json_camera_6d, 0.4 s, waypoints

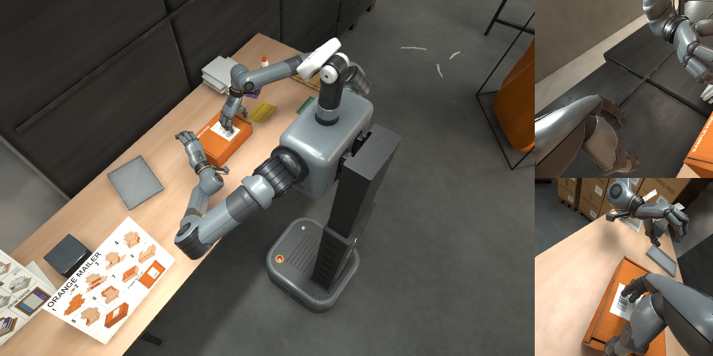R -130 -246 1582, 19 43 88, -70 69 -19, 78, tips 17 1 124, 28 95 125, 6 95 124, -17 95 121. L -323 -140 1445, -61 -32 73, 12 86 49, 52, tips 17 -12 123, 27 -81 124, 6 -81 125, -16 -81 121. Base. Camera 2237, -4 -51 -86
{"right": {"position": [-0.130, -0.246, 1.582], "rotation": [0.691, 0.578, -0.434, -0.696, 0.693, -0.186], "gripper": 0.078, "thumb": [0.017, 0.001, 0.124], "index": [0.028, 0.095, 0.125], "middle": [0.006, 0.095, 0.124], "ring": [-0.017, 0.095, 0.121]}, "left": {"position": [-0.323, -0.140, 1.445], "rotation": [0.784, -0.388, 0.485, 0.125, 0.864, 0.489], "gripper": 0.052, "thumb": [0.017, -0.012, 0.123], "index": [0.027, -0.081, 0.124], "middle": [0.006, -0.081, 0.125], "ring": [-0.016, -0.081, 0.121]}, "base": [0.000, 0.000, 0.000]}

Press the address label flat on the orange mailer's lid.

{"right": {"position": [-0.129, -0.237, 1.598], "rotation": [0.690, 0.578, -0.435, -0.697, 0.692, -0.186], "gripper": 0.077, "thumb": [0.017, 0.000, 0.123], "index": [0.028, 0.094, 0.125], "middle": [0.006, 0.095, 0.124], "ring": [-0.017, 0.095, 0.121]}, "left": {"position": [-0.323, -0.140, 1.446], "rotation": [0.783, -0.389, 0.485, 0.126, 0.864, 0.488], "gripper": 0.052, "thumb": [0.017, -0.013, 0.123], "index": [0.026, -0.081, 0.124], "middle": [0.006, -0.081, 0.125], "ring": [-0.015, -0.081, 0.121]}, "base": [0.000, 0.000, 0.000]}
